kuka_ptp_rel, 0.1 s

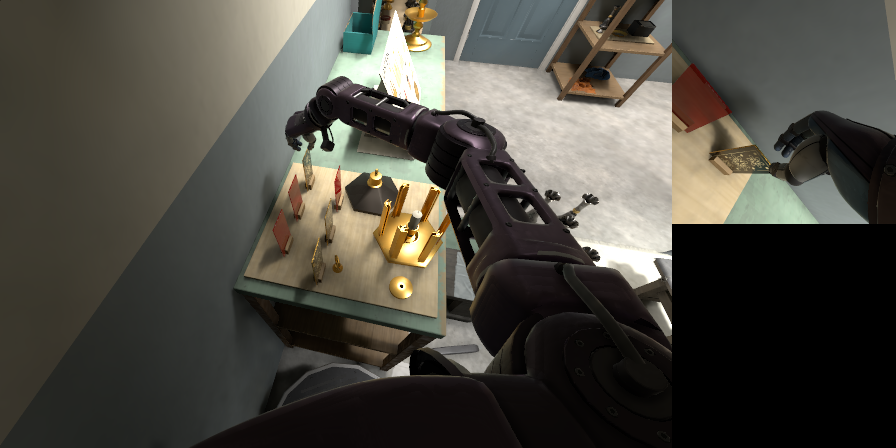R joints 75 29 -80 62 81 -45 -36, 671 -116 157, 29 -17 -94, 50 87 -1, 15, tips 13 26 105, 20 53 106, 5 53 105, -8 34 55, -18 32 50. Torso joints 714. Base. Head -18 56. Camera 119 -24 623, 53 -17 -83, -31 -95 0

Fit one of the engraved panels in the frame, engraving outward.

PTP_REL {A1 -0.92, A2 0.06, A3 0.05, A4 -0.06, A5 -0.53, A6 1.29, A7 -0.26}
GRIP(14.6)
